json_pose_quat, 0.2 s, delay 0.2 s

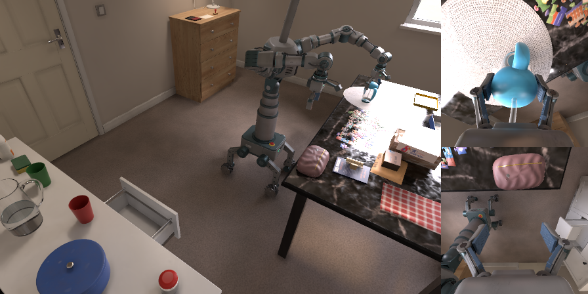R 409 -474 1071, 0 0 -100, 0 -100 0, 96. L 602 389 867, -1 1 -100, -69 -72 0, 73. Base. Camera 661 -1685 1735, -42 65 -64, 83 56 3
{"right": {"position": [0.409, -0.474, 1.071], "rotation": [0.001, -1.000, 0.000, 0.001], "gripper": 0.096}, "left": {"position": [0.602, 0.389, 0.867], "rotation": [0.002, -0.928, 0.374, 0.004], "gripper": 0.073}, "base": [0.000, 0.000, 0.000]}

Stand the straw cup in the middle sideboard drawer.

{"right": {"rotation": [0.000, -1.000, 0.000, 0.001]}, "left": {"position": [0.600, 0.389, 0.908], "rotation": [0.002, -0.924, 0.382, 0.005], "gripper": 0.069}}
